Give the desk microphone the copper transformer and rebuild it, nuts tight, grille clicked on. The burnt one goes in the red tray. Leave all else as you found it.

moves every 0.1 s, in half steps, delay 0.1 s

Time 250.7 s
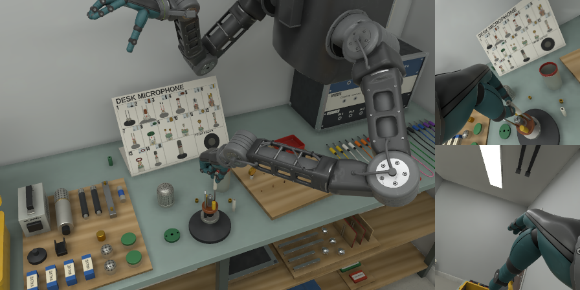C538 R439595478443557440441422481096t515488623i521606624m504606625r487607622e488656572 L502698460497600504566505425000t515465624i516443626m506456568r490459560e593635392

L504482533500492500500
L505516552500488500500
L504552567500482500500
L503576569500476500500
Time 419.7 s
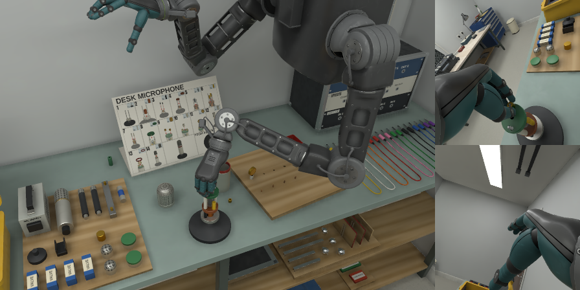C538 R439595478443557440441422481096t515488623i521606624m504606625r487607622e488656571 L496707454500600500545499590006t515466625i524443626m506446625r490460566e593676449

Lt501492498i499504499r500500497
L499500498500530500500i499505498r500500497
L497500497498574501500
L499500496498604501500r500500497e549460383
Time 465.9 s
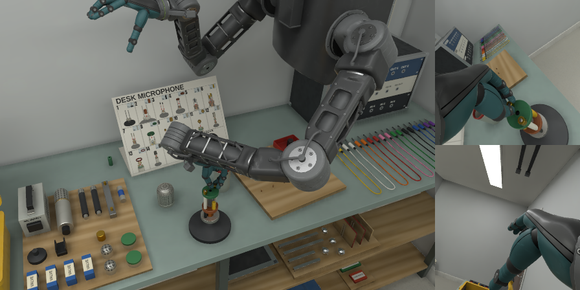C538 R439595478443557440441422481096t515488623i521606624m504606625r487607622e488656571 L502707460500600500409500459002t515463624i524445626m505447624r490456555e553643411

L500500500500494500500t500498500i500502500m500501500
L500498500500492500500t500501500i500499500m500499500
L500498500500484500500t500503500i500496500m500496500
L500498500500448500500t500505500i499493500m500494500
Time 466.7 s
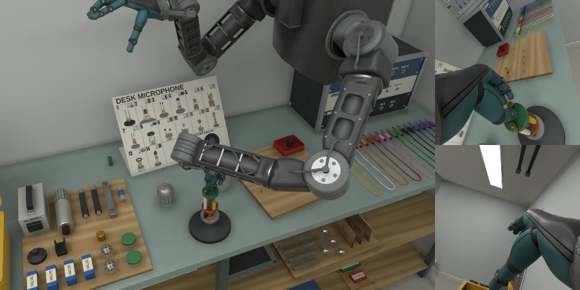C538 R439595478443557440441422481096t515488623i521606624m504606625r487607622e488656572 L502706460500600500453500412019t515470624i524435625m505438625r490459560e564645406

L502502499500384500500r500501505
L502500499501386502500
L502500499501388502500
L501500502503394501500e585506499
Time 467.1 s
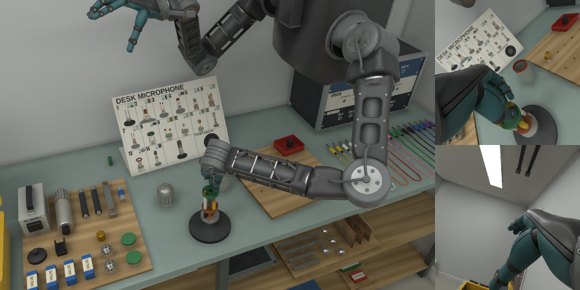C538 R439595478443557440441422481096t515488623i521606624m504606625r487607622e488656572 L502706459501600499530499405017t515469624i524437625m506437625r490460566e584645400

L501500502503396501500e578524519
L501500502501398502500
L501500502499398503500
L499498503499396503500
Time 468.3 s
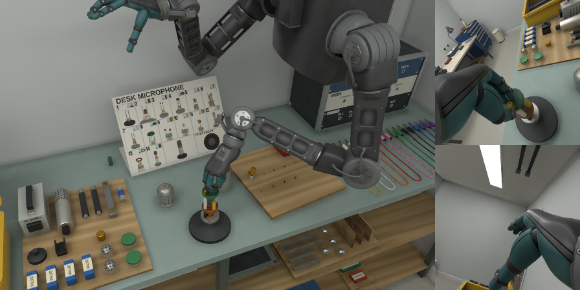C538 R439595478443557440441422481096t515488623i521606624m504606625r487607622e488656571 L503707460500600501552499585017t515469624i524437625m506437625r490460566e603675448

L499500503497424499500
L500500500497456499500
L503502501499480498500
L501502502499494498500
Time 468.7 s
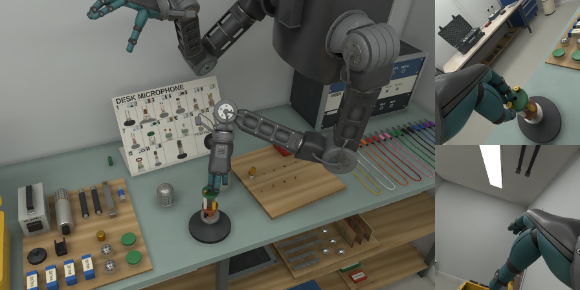C538 R439595478443557440441422481096t515488623i521606624m504606625r487607622e488656571 L503707461500600501508499600017t515469624i524437625m506437625r490460566e593677466

hold
hold
Lt500496500i500504500m500503501
Lt500495500i500505500m500504501
Lt500495500i500506500m500505500
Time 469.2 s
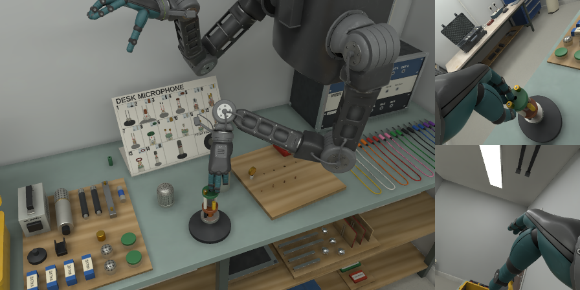C538 R439595478443557440441422481096t515488623i521606624m504606625r487607622e488656571 L503707461500600500507500600014t515468624i524439626m506439625r490460566e592677467

Lt500495500i500506500m500506500
Lt501500500i500506500m500506500
Li500501500m500505500
Lt501496499i499503499m500501499
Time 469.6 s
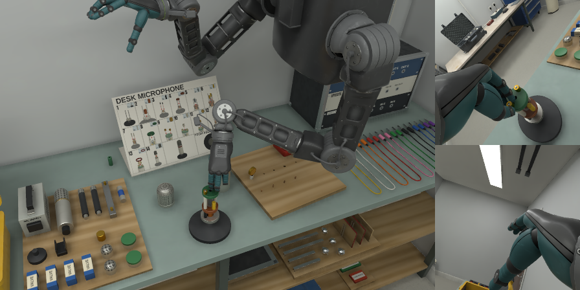C538 R439595478443557440441422481096t515488623i521606624m504606625r487607622e488656571 L503707461500600500507500600006t515465625i524444626m507444626r490460566e592677467

Lt501490497i499504498m500502498r500500499
L501500502500502500500t501488497i499505498r500500497
L500500500500534500500m499503498
L499500498500576500500i498505498r500500497
L500498496498604501500i498506498m500504498r500500497e566488387
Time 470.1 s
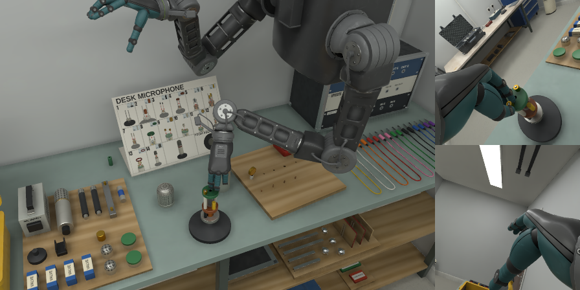C538 R438595478443557440441422481096t515488623i521606624m504606625r487607622e488656571 L503707461501600500514500599004t515463624i525444626m506445625r490460564e594677465

L500498496498610501500t501490496
L499498496500610500500t500488496m500504499r500500497e551462365
L499498498500610500500i499507498r500499497
L497498499501610502500
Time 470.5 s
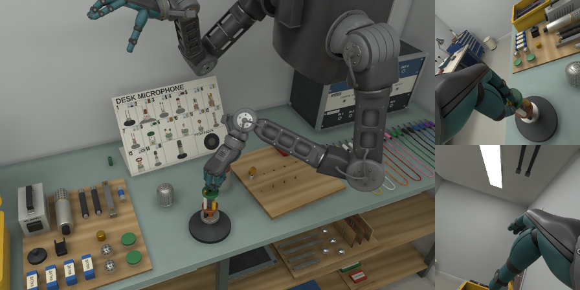C538 R439595478443557440441422481096t515488623i521606624m504606625r487607622e488656571 L503707460501600499577500564003t516463624i524444626m506446625r490460560e605673441

L497498499501610502500t499488496m500503498r500499498
L497498499502612499500
L497500499502612499500r500499498
L497498499502608499500
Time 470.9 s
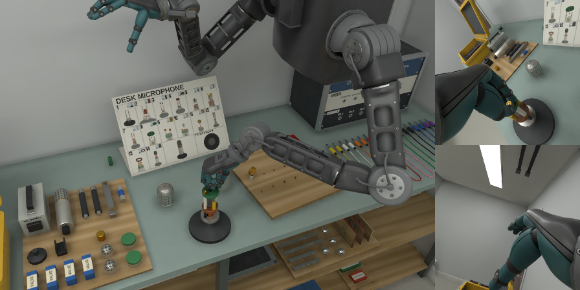C538 R439595478443557440441422481096t515488623i521606624m504606625r487607622e488656572 L503707460500600498600499492002t515463624i525445626m506446625r490459557e607660415

L498498501502602499500
L498500501502600499500m500504498r500499499
L498498501502600499500
L498498501502602499500
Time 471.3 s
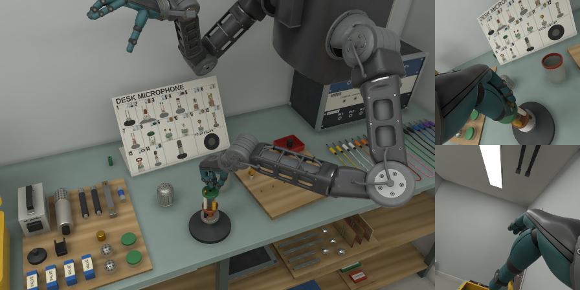C538 R439595478443557440441421481096t515488623i521606624m504606625r487607622e488656572 L503707459500600499569499428002t515463624i525445626m506446625r490458556e596647400

L498498501502606499500
L498498501502610499500
L499498503500610500500
L499498503500610500500
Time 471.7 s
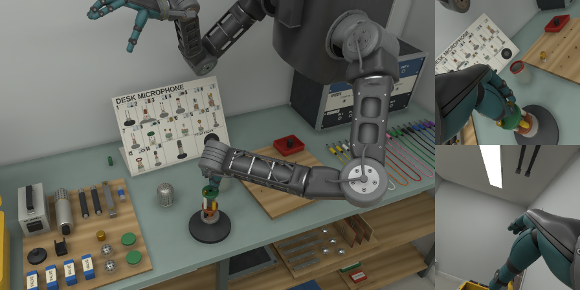C538 R438595478443557440441421481096t515488623i521606624m504606625r487607622e488656571 L502707460500600500503500400002t515462624i525445626m506445625r490457555e580646401

L499498503500610500500
L501498502497610499500
L501498502497610499500
L501498502497590499500
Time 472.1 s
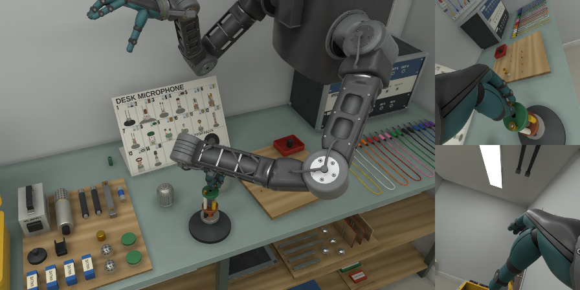C538 R438595478443557440441421481096t515488623i521606624m504606625r487607622e488656571 L502707460500600501433500426002t515463624i525445626m506445625r490457555e562645407

L500498500500550500500
hold
L502500499498502501500
Lt500490497i498506498
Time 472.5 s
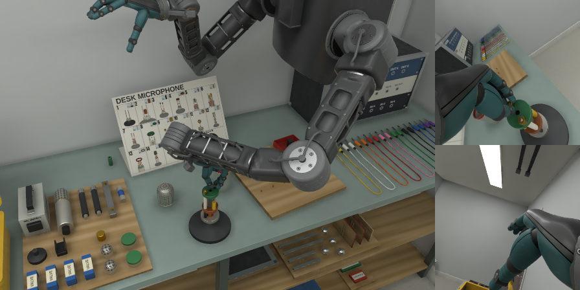C538 R439595478443557440441422481096t515488623i521606624m504606625r487607622e488656571 L502707460500600501409500459002t515463624i525445626m506446625r490457555e553644412

Lt500491497i498505498m500503499
Lt500492498i498504498
L500498500500496500500t500497499i500502499m500501499
L500498500500494500500t500501500i500499500m500499500
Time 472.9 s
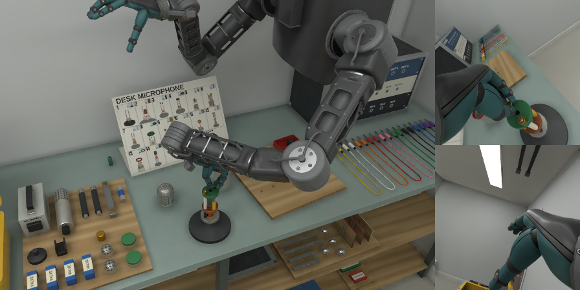C538 R439595478443557440441422481096t515488623i521606624m504606625r487607622e488656572 L502707460500600500409500459003t515463624i524445626m506446625r490457555e553644412

L500498500500492500500t500503500i500497500m500497500
L500496500500486500500t500504500i500495500m500495500
L499496498500452500500t500506500i500492500m500492500r500502504
L501498497500414500500t500503500m500494500r500501505
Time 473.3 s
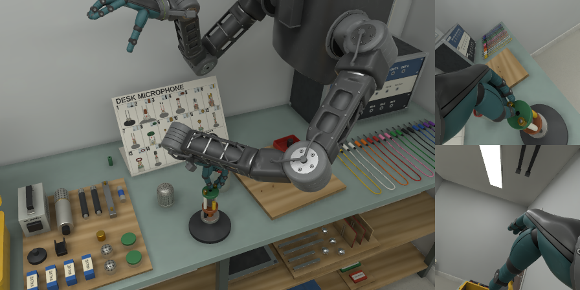C538 R439595478443557440441422481096t515488623i521606624m504606625r487607622e488656572 L502706460500600500413500451011t515467625i524441626m506442625r490457555e556644410

L503500497500392500500i499497500m500497500r500500507
L502500499501386502500i499500500r500501506e594506460
L500500500501384502500r500501505
L501500497503384501500i500501500
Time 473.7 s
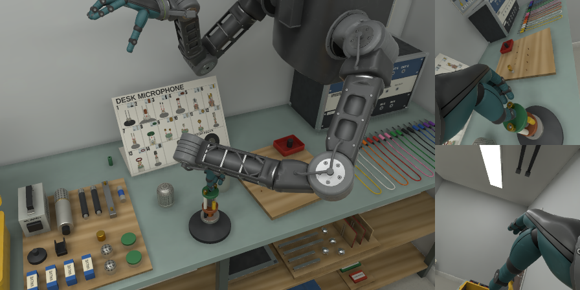C538 R438595478443557440441422481096t515488623i521606624m504606625r487607622e488656572 L502706460500600499469499405018t515469625i524436626m506437625r490459564e574646403

L502502499503384501500
L502502499501384502500r500500501
L501500502501388502500
L501498502501394502500e580522519
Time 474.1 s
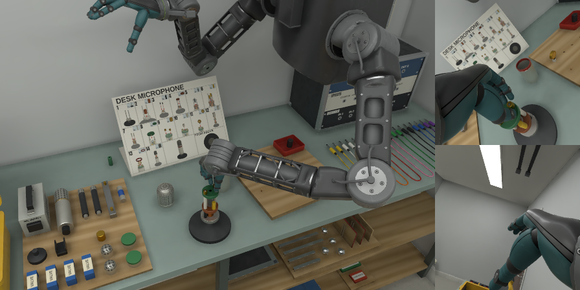C538 R439595478443557440441422481096t515488623i521606624m504606625r487607622e488656572 L502707459501600499538499408017t515469625i524437626m506437625r490459565e589645400

L501500502501398502500
L501500504501400502500e565554557
L498498501501398504500
L500500500499390503500
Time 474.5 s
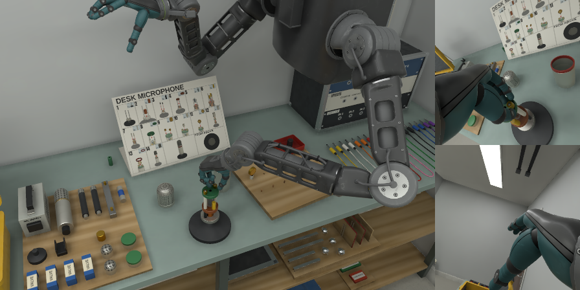C538 R439595478443557440441422481096t515488623i521606624m504606625r487607622e488656572 L503706460501600500589499455017t515469625i524437626m506437625r490459566e603652405

L500500500499384503500
L500498500498382501500
L500498500500382500500
L501500502500382500500
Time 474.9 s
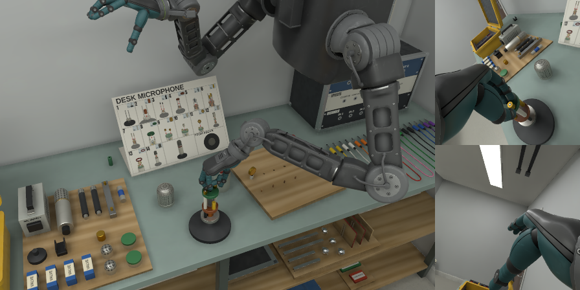C538 R439595478443557440441422481096t515488623i521606624m504606625r487607622e488656572 L503706460500600501592500540017t515469625i524437626m506437625r490459566e608671436

L501500502497382499500e445542630
L501500502497384499500e429528615
L499498503497396499500
L500502504499424498500
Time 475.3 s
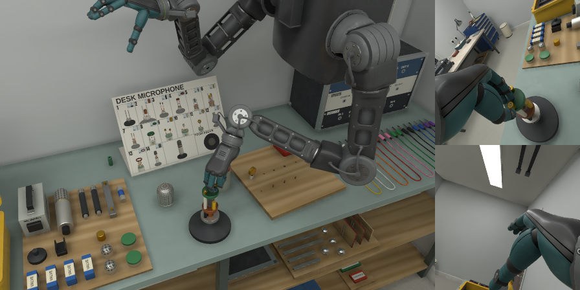C538 R439595478443557440441422481096t515488623i521606624m504606625r487607622e488656572 L503706460499600501544500590017t515469625i524437626m506437625r490459566e600676455

L500502504499454498500e469500559
L500502500497480499500
hold
hold
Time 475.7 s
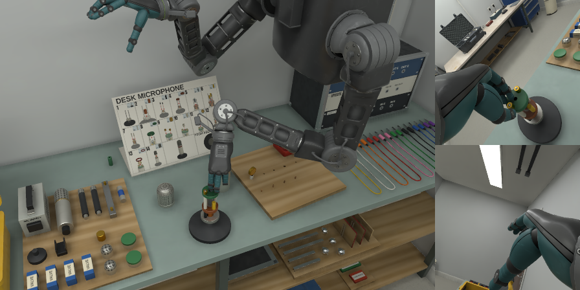C538 R438595478443557440441422481096t515488623i521606624m504606625r487607622e488656571 L503707461500600500507500600017t515469625i524437626m506437625r490459566e593677468

hold
Lt500494500i500506500m500504501
hold
Lt500494500i500507500m500505500
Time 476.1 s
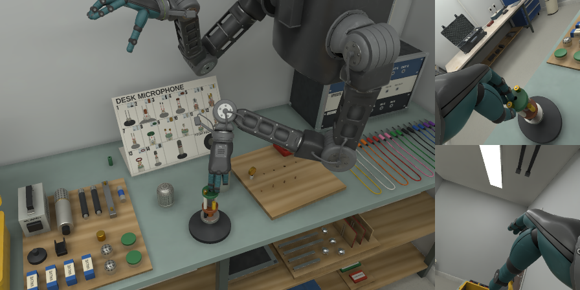C538 R439595478443557440441422481096t515488623i521606624m504606625r487607622e488656572 L503707461500600500507500600013t515467625i524440626m507439626r490459566e593677468

Lt500499499i500507499m500506499
Li500507499m500506499
Li499501499m500505500
Lt501497499i499502499m500500499
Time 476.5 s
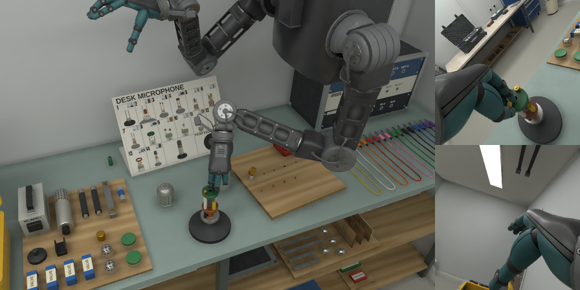C538 R439595478443557440441422481096t515488623i521606624m504606625r487607622e488656572 L503707461500600500507500600006t514466624i525445626m507445625r490459566e593677468

Lt501492499i499504499m500501499r500500499
Lt501490497i499506498m499502498r500500497
Lt501491498
L500500500500516500500i498506498m500504499r500500497
